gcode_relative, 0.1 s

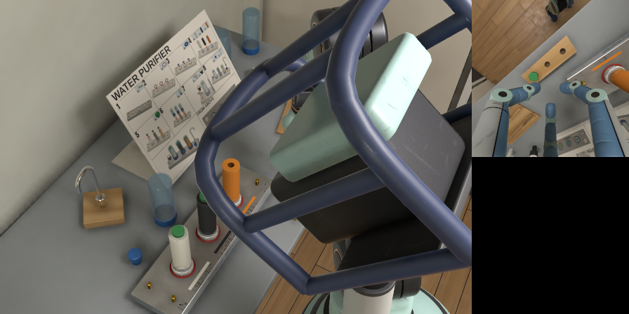R 276 -343 139, 1 1 -100, 93 38 1, 37, tips 0 -27 146, 23 13 147, -23 13 147. Base. Camera -69 547 1189, 34 -57 -75, -86 -50 0

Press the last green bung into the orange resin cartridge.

G91 G1 X-5.6 Y-13.0 Z-17.0 A-0.1 B0.0 C-2.3 S36.5
